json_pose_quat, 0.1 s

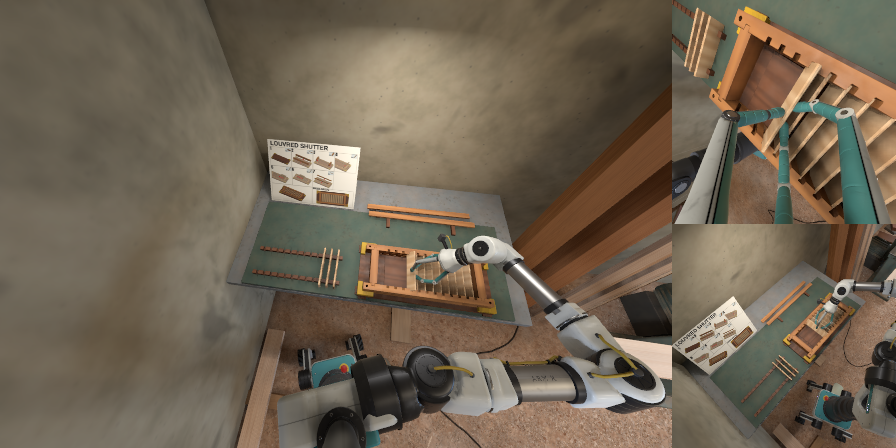R 364 -390 84, 18 49 -85, -29 -80 -52, 17, tips 0 -5 199, 17 10 199, -17 10 199. Base. Camera 114 -26 998, 50 -10 -86, -21 -98 -1
{"arm": {"position": [0.364, -0.390, 0.084], "rotation": [0.266, -0.948, 0.168, -0.050], "gripper": 0.017, "thumb": [0.000, -0.005, 0.199], "index": [0.017, 0.010, 0.199], "middle": [-0.017, 0.010, 0.199]}, "base": [0.000, 0.000, 0.000]}

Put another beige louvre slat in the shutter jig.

{"arm": {"position": [0.365, -0.385, 0.079], "gripper": 0.003, "thumb": [0.000, 0.006, 0.194], "index": [0.017, 0.003, 0.198], "middle": [-0.016, 0.002, 0.198]}}
